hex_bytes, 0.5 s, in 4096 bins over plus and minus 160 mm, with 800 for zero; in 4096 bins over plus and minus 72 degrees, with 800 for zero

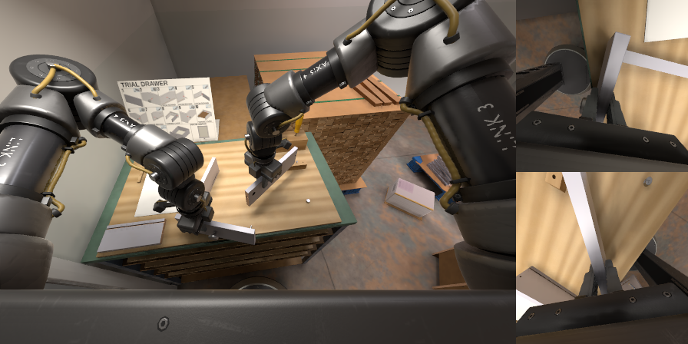R 14 484 333, 0 100 -1, 74 0 -68, 15. L -172 538 206, -1 100 0, 20 0 98, 16. Base. Head 0 52. Camera 1514, 0 79 61, 100 0 0

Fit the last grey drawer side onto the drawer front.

671837AD27F980053EFFF800800800800800800FF9800800800800800
